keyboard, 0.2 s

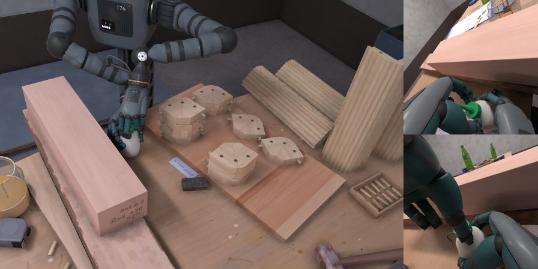R -136 870 899, 49 51 -71, -82 -1 -57, 49, tips 16 14 124, 25 75 125, 7 80 124, -10 43 56, -22 42 51. L -140 819 904, 1 100 1, 14 -1 99, 35, tips 15 -22 125, 24 -72 125, 7 -72 125, -10 -40 66, -21 -39 60. Camera 921, 7 67 74, 99 -10 0

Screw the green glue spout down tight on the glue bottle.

R> x15 L> k1 q6 x1
